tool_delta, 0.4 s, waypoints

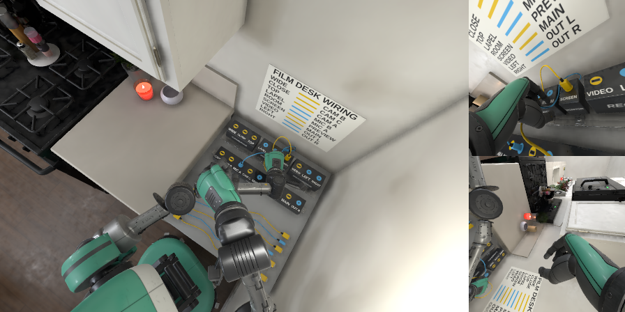R 27 519 154, 38 67 64, -85 -1 52, 10, tips 15 29 125, 15 65 125, 6 44 74, -10 40 66, -21 39 60. L 253 951 346, 4 95 31, -14 31 -94, 8, tips 14 -31 124, 16 -64 126, 7 -44 74, -9 -40 66, -21 -39 59. Base. Camera 1028, 8 93 36, 100 -8 0

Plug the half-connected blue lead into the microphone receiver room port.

R500500500500500500499t500500500i499500500m500500499r500500500l500500500 L500500501500500500494t500496500i500505500m500501499r500500500l500500500 B500500500
